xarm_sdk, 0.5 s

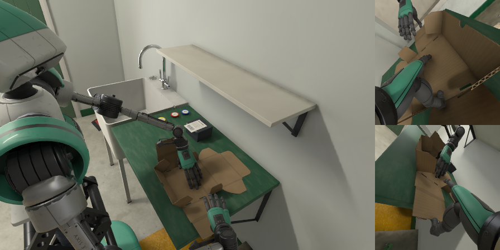R 449 -347 15, 26 18 -95, 34 90 26, 96, tips 13 11 109, 27 143 97, 4 154 102, -18 145 98, -39 124 84. L 486 -63 -3, 2 9 -100, 5 99 10, 96, tips 16 -15 107, 27 -142 99, 5 -157 97, -18 -144 99, -38 -123 85. Base. Camera 99 -642 807, 45 67 -59, 84 -53 5
right.set_servo_cartesian([449.2, -347.3, 14.6, 164.4, 10.0, 156.4])
right.set_gripper_position(850)
right.move_thumb(13.2, 10.6, 109.0)
right.move_index(27.0, 143.3, 96.9)
right.move_middle(4.0, 153.5, 101.8)
right.move_ring(-17.7, 144.7, 97.5)
right.move_little(-38.9, 123.6, 84.3)
left.set_servo_cartesian([485.7, -62.9, -3.1, 174.5, 1.1, 176.8])
left.set_gripper_position(850)
left.move_thumb(16.2, -15.3, 107.0)
left.move_index(27.1, -142.0, 99.0)
left.move_middle(4.6, -157.3, 97.4)
left.move_ring(-17.6, -143.6, 99.3)
left.move_little(-38.3, -123.0, 85.0)
base.move(0.0, 0.0, 0.0)

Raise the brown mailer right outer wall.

right.set_servo_cartesian([450.0, -319.4, 54.7, 152.9, 4.4, 163.1])
right.set_gripper_position(849)
right.move_thumb(15.5, 16.1, 107.0)
right.move_index(27.1, 144.1, 95.9)
right.move_middle(3.1, 152.8, 101.8)
left.set_servo_cartesian([483.6, -58.3, -18.9, 171.6, 0.1, 176.8])
left.move_thumb(15.4, -16.0, 107.0)
left.move_index(27.1, -144.8, 95.3)
left.move_middle(3.6, -157.1, 97.6)
left.move_ring(-17.6, -145.3, 96.6)
left.move_little(-38.2, -123.0, 85.0)
base.move(0.0, 0.1, 0.1)
